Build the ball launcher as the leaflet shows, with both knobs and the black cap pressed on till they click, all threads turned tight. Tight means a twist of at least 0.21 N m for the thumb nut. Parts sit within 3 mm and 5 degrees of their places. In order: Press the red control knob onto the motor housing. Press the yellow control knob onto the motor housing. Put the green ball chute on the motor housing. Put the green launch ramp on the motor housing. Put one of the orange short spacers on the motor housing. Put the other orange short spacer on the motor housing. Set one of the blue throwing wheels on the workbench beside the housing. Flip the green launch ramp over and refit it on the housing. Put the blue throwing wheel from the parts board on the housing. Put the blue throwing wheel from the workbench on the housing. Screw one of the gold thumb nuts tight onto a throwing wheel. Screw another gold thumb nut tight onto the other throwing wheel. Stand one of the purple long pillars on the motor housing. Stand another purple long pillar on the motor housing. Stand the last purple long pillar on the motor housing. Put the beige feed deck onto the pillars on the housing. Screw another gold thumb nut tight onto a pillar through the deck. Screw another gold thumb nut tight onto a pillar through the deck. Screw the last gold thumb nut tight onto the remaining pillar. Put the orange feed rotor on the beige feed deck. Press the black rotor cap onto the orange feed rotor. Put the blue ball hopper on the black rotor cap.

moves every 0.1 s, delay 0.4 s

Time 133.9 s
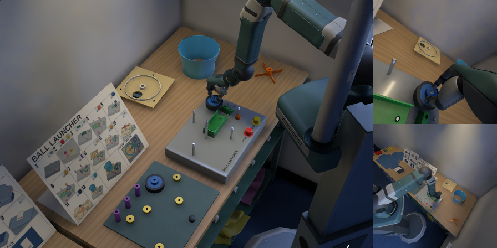C547 R532824583498600499434500575011t516528624i515563625m506545563e566685553

hold
hold
hold
hold
R500502500
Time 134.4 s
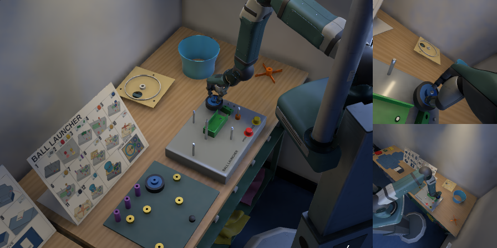C547 R532824583498600498434500575011t516528624i515563625m506545563e566685553

R500503500
R500504500
hold
R501504500
R500500500
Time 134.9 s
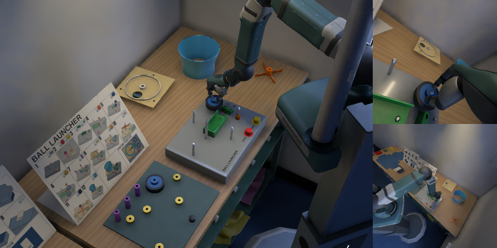C547 R532824583498600499434500575011t516528624i515563625m506545563e566685553

hold
hold
hold
hold
hold
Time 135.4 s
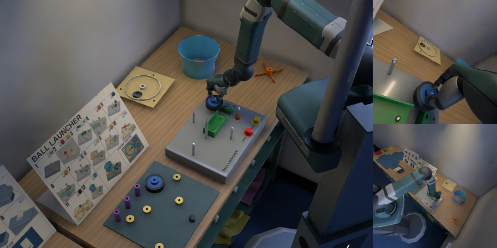C547 R532824583498600498434500575011t516528624i515563625m506545563e566685553

R501495500
R501488500
R501481500
R500477500
R500479500
R500484500
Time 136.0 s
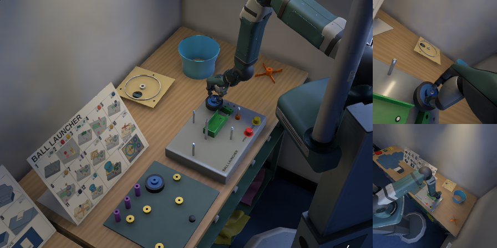C547 R532824583498600498434500575011t516528624i515563625m506545563e566684553

R500489500
R500493500
R500496500
Rt501520494i503482494
hold
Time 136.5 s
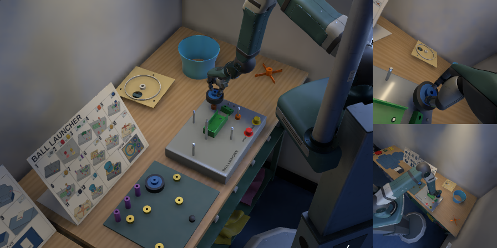C547 R533814583498600499434500575011t516528624i515563625m506545563e568676551

hold
R500501500
R499503500
R499505501
R500506501
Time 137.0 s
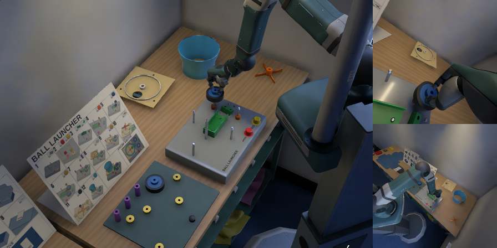C547 R533812583498600499434500575011t515528624i515563625m506545563e569674551

R500505500
R500505500
R500505500
R501506500
R500506500
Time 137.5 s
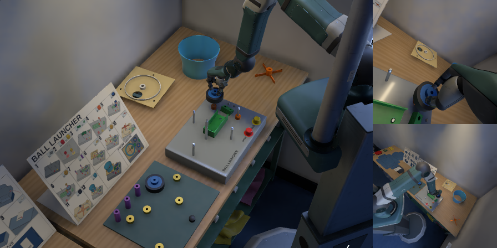C547 R532814583498600498434500575011t514528624i515563625m506545563e568676551

R500506500
R500500500
hold
hold
hold
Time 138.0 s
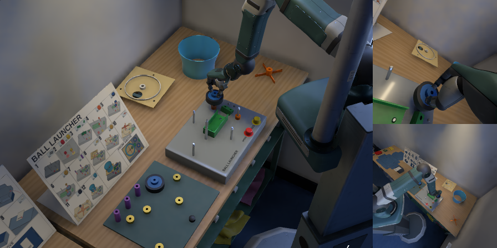C547 R532817583498600499434500575011t514528624i515563625m506545563e567678552

hold
hold
hold
R500502500
R500504500t503519495
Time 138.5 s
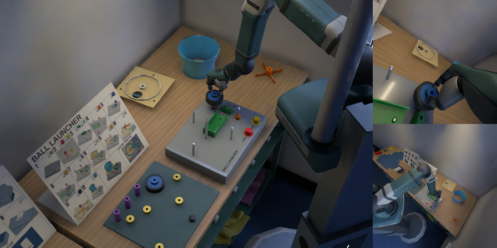C547 R532817583498600498434500575011t514528624i515563625m506545563e567678552

R500506500
R500506500
R500506500
R501505500
R501505500
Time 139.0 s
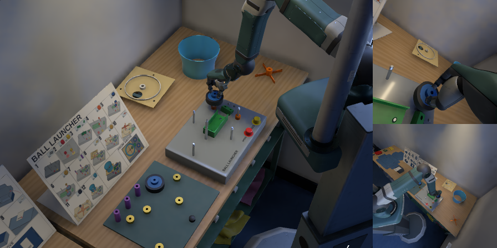C547 R532818583498600498434500575011t514528624i515563625m506545563e567679552

R500506500
R500506500
R500506500
R500505500
R500505500
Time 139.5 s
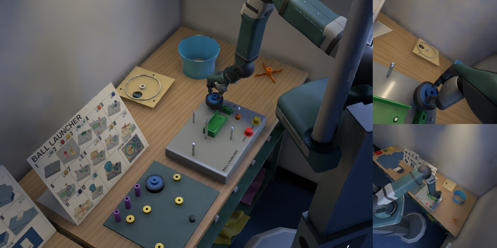C547 R532821583498600498434500575011t515528625i515563625m506545563e567682553

R500506500
R501506500
R500500500
hold
R500500501
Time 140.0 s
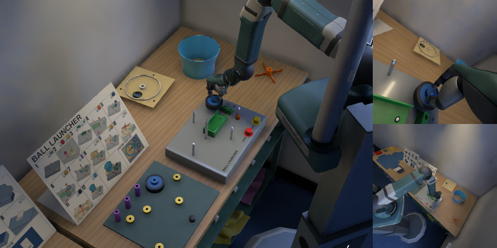C547 R532824583498600498434500575011t515528625i515563625m506545563e566685553

hold
hold
hold
R501490500
R501481500
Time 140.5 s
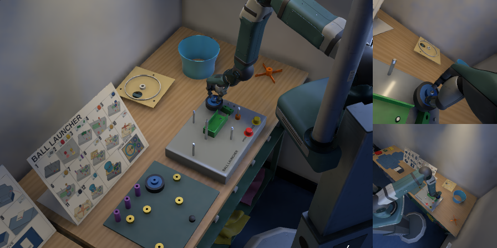C547 R532824583498600498434500575011t515528625i515563625m506545562e566685553

R500475500
R500477500
R500482500
R500488500
R500493500
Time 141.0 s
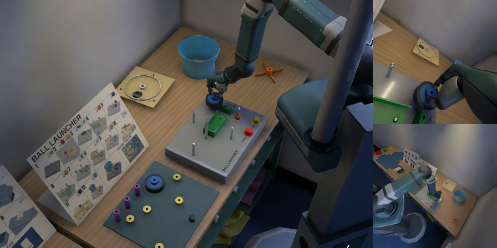C547 R533819583498600499434500575011t515528625i515563625m506545562e567681553

R500497500
hold
Rt503520494i503483494
hold
hold
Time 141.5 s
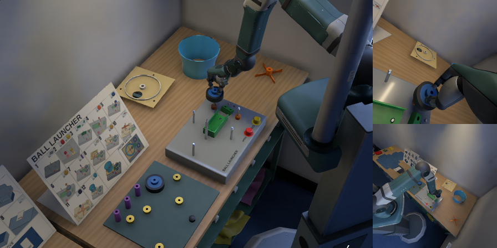C547 R532812583498600499434500575011t515528625i515563625m506545562e569674551

R500501500499500500500
R501503500499501500500
R501505500499501500500
R501505500499501500500
R500505500
R500505500
R500505500
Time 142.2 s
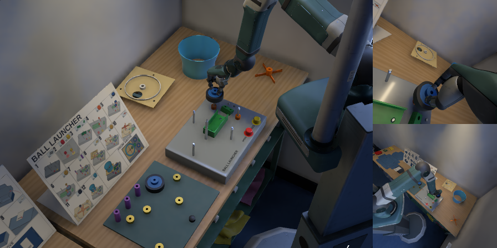C547 R533813583498600498434501576011t515528625i515563625m506545562e568674551

R500505500
R500506500
R500506500
R500505500
R500505500
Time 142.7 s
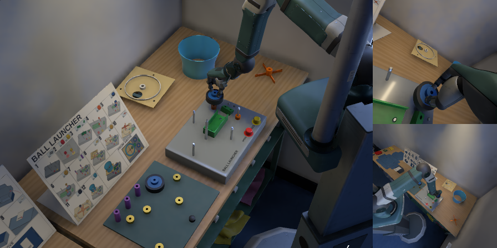C547 R533816583498600497435501576011t515528625i515563625m506545562e568677551

R501506500
R501506500
R500505500
R500505500
R500505500
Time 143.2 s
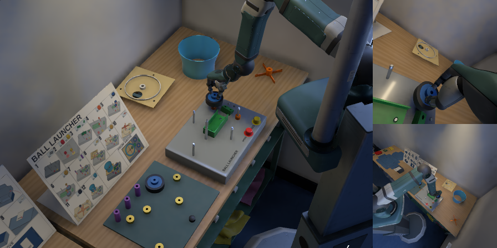C547 R532819583498600497435501576011t515528625i515563625m506545562e567680552

R500505500
R500505500
R500505500
R501506500
R501506500
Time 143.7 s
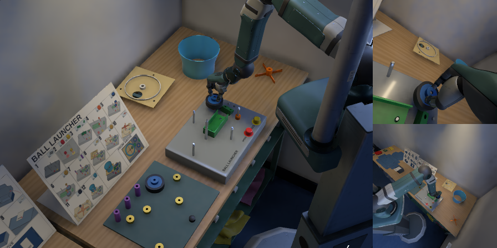C547 R533822583498600497435501576011t515528625i515563625m506545562e567682553

R500504500
R500500500
hold
hold
hold
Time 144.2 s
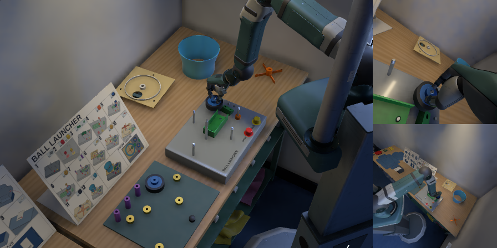C547 R533824583498600497435501576011t516528625i516564625m506545562e566685553

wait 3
R501502500
R501504500501500501500
hold
hold
R500500501
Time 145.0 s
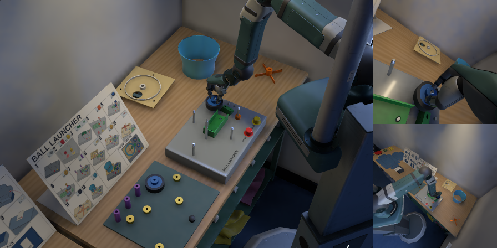C547 R532824583498600497435501576011t516528624i516564625m506545562e566685553

R500500501500500500500
R500500500500500500500
R500500500
hold
hold
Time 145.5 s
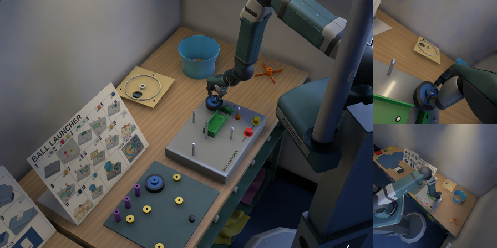C547 R533824583498600497435501576011t516528624i516564625m506545562e566685553

R500495500
R501489500
R501481500
R500477500
R500479500
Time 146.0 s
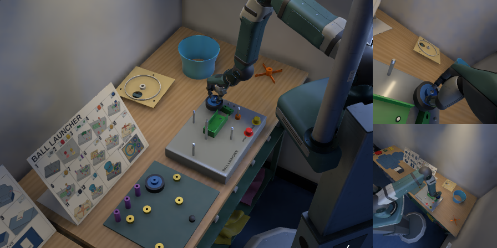C547 R533824583498600497435501576011t516528624i516564625m506545562e566685553

R500484500
R500489500
R500492500
R500496500
hold
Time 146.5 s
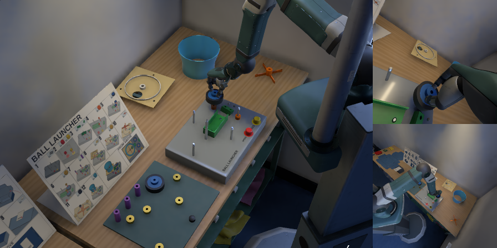C547 R533815583498600498435500576011t516528624i516564625m506545562e568677552

hold
R495493501
R488488503500498500500
R475493505500497500500
R463504507500495500500
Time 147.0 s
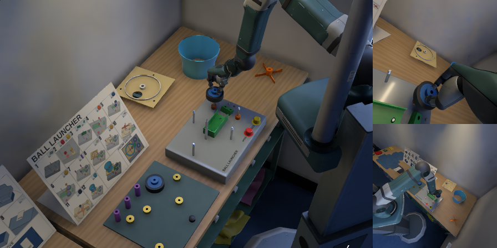C547 R533812583498600497435501576011t516528624i516564625m506545562e569674551

R455517509500495500500
R453526510500495500500
R455535509500495500500
R460539507500496501500
R469540505501497501500
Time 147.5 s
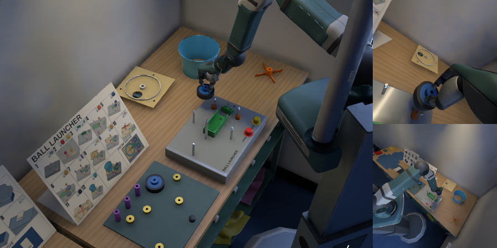C547 R521811585498600497431501573011t516528624i516564625m506545562e566674549

R478538504501498501500
R487533502
R494526501
R498517500t501519494i503481493
R500511500
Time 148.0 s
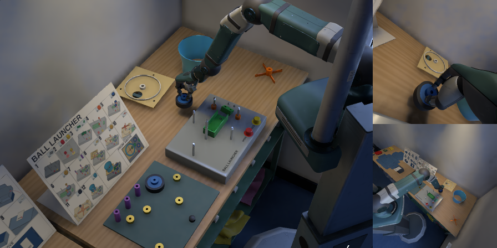C547 R501830589499600497426501567011t516528624i516564625m506545562e558697548

R500506500
hold
R500500500500500500500
hold
hold
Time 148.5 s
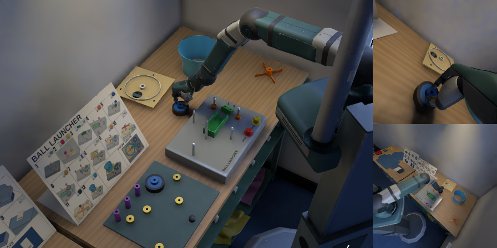C547 R499840590498600497426501567011t515528624i516564625m506545562e557710547

R501500500
R501502500
R501504500501500501500
R501505500
R501504500
R500502500
hold
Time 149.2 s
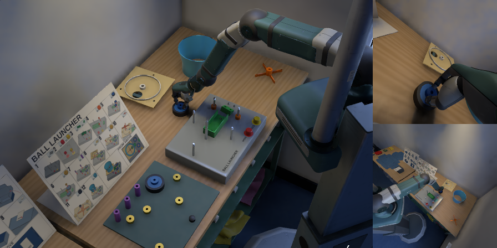C547 R499841590498600497426501567011t515528624i516564625m506545562e557711547

hold
Rt501510498i501491498
Rt501500500i500499500
Rt500498500i500502500
Rt500496500i500504500
Rt500490500i500510500m500500502
Rt501483499i500518499m500499507
Rt501484499i500519499m500498507
Rt500491499i500510499m500499507
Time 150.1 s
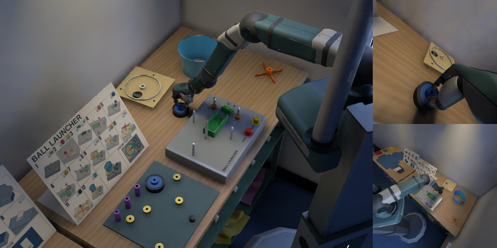C547 R499842590497600498426499567014t515527625i515565626m506545562e557713547

R500500500t500499500i500501500m500500505
Rt500503501i500496501m500500504
R500495500
R501486500
R506476498500501500500
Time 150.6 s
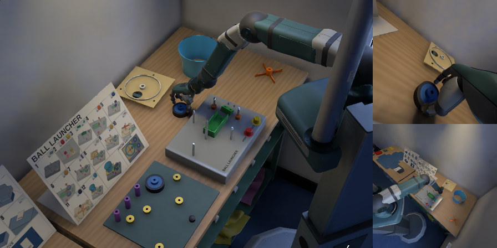C547 R499843590497600498426499567040t515510624i515585625m506543570e557713547

R516469496499502500500
R529467493499503500500
R540467491499505500500
R547470489499506501500
R550473488498507501500
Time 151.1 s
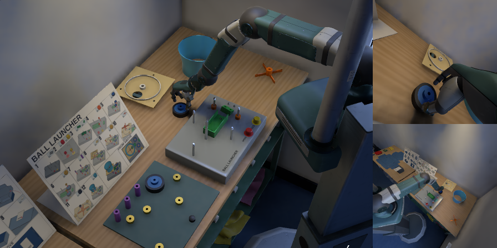C547 R500838590497600498426499567035t515512625i515581626m506543574e557708548

R553478487498508500500
R554482487498508500500
R552489488499508500500
R547499489499507500500
R536509492500505500500
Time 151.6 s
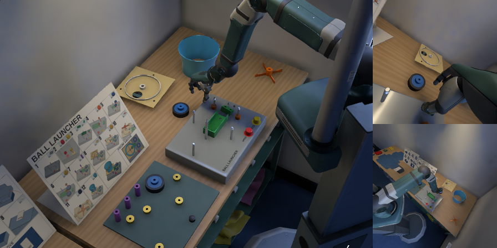C547 R519822585495600497432499574035t515512625i515581626m506543574e563685550

R522517495500503499500
R511518499
R504514500
R501507501
R501503500
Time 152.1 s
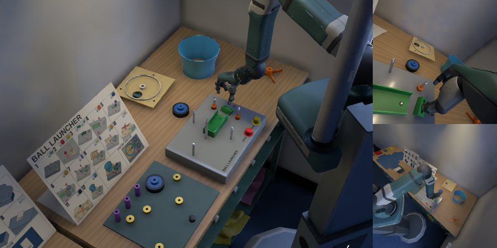C547 R543818578494600496442499582035t515512625i515581626m506543574e570678554

R501501500
hold
hold
hold
R500501500
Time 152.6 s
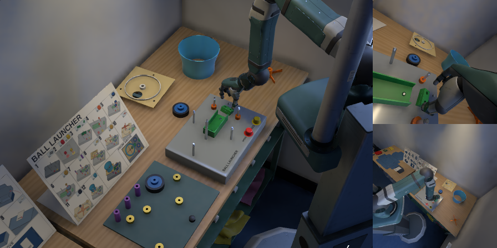C547 R546824578495600496443500582035t515512625i515581626m506543574e570683556

R500504501500501500500
R499506501
R499506500
R500506500
R500506500500501500500
R500506500
R500506500500500500500
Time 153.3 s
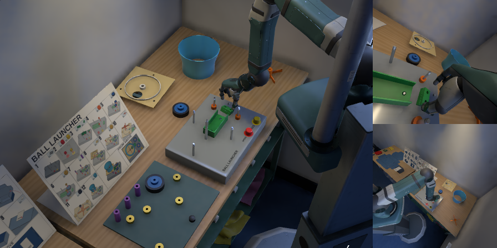C547 R546825578494600496444500583035t515512625i515581626m506543574e570685557

R500506500
R500506500
R500506500
R501506500
R501506500
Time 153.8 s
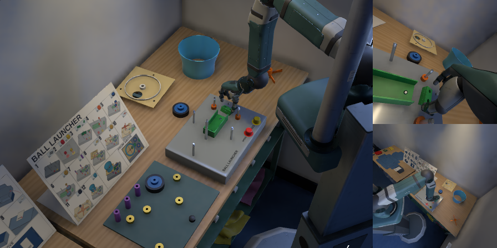C547 R546829578494600496444500583035t515512625i515581626m506543574e569688557

R500506500
R500506500
R500505500
R500505500
R500504500
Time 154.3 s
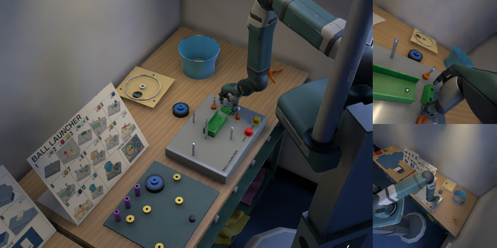C547 R546832578494600496444500583035t515512625i515581626m506543574e569691558

hold
R500500500t500498500
Rt500502500i500496500
Rt500506499i500492499m500500497
Rt500509499i500490499
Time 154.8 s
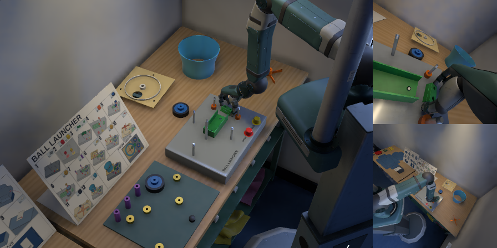C547 R545834578494600496444500583035t515512625i515581626m506543574e569694558

Rt500509499m500500497
Rt500509499i501490499m500500497
Rt500507499i501493499m500500497
Ri501492499m500500497
Rt500508499i501491499m500500497
Rt500509499m500500497
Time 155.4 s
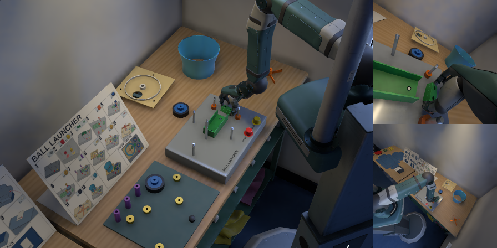C547 R545834578494600496444500583028t515516624i515576625m506543571e569694558

Rm500500497
R500496500
R500491500m500501498
R500481500
R502473500
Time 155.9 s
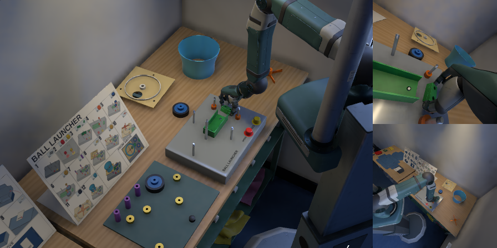C547 R545834578494600496444500583028t515517624i515575625m506543566e569694558

R507470506500503500500
R515474514500505500500
R526489525500509500500
R535506533500512500500
R540518537500513500500
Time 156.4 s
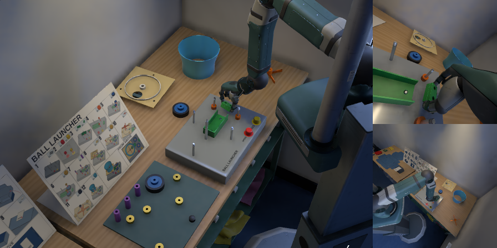C547 R546827578494600496444500583028t515517624i515575625m506544563e570687557

R542521538500513499500
R542523538500512499500
R541525537500512500500
R536527532501510500500
R529528525501508500500
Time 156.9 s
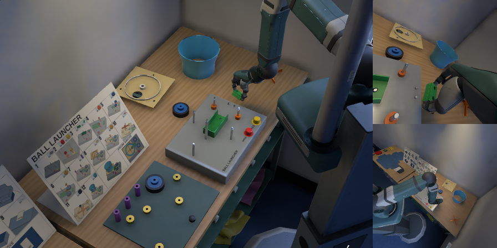C547 R559824591493600497458500591028t515517624i515575625m506544563e581684564

R518527515
R508524507500502500500
R503518502
R502513500
R501507500
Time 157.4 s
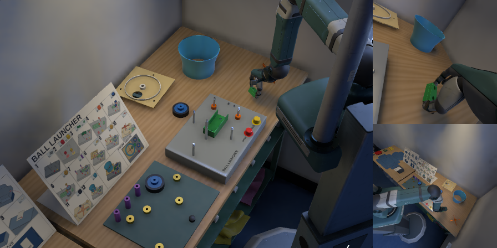C547 R577838608493600498476500597028t515517624i515575625m506544563e594698573

hold
hold
hold
R505500499500501500500
R512500497500502500500
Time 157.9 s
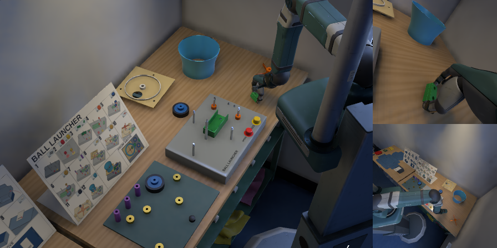C547 R579846609493600498478500597028t515517624i515575625m506544563e596706574

R520500495500504500500
R525500494501505500500
R524501494500505500500
R520502495500504500500
R512503498
R505504499500500499500
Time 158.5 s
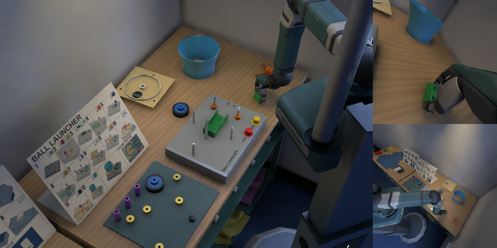C547 R583846608493600498480500598028t515517624i515575625m506544563e598706575

R500502500500497497500
R499501500501493495500
R499499500502489493500
R498500500503486491500
R498500499504483489500
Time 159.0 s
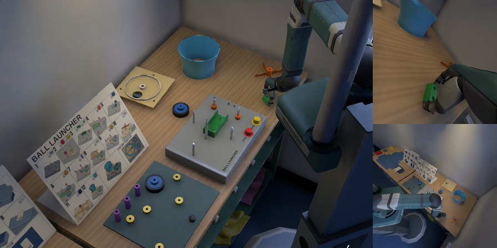C547 R591848606493600499486500599028t515517624i515575625m506544563e603707576

R498500499505481488500
R498500498506481487500
R498501498507481487500
R498501497508481487500
R498501497509481487500
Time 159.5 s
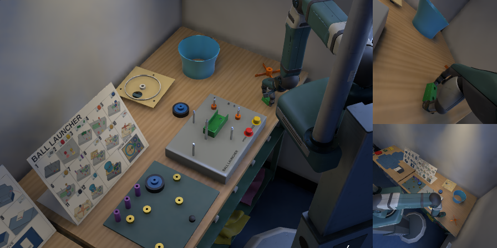C547 R591848606507600503466499594028t515517624i515575625m506544563e602707576

R498501497510482488500
R498502497511483488500
R499502497511485490500
R499502497510488491500
R500501498508491494500
